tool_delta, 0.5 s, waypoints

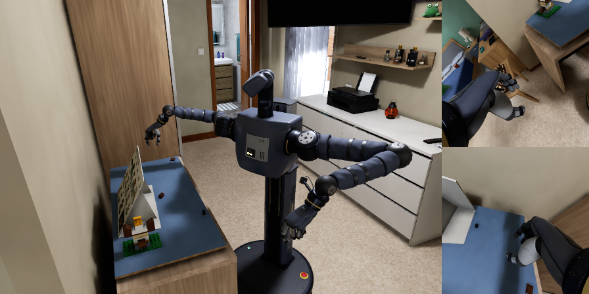R -446 698 1695, -3 98 -18, -100 -1 7, 23, tips 15 20 125, 15 73 126, 6 43 74, -10 41 66, -22 39 59. L 228 746 868, 0 100 0, 93 0 35, 43, tips 15 -18 125, 24 -75 125, 6 -76 125, -10 -40 66, -22 -39 60. Base. Camera 1681, -2 40 92, 100 5 0

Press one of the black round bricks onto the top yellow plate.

R605576656508509472499t500500500i500500500m500500500r500500499l500500499 L500500500t500500500i500500500r500500500l500500500 B500500500
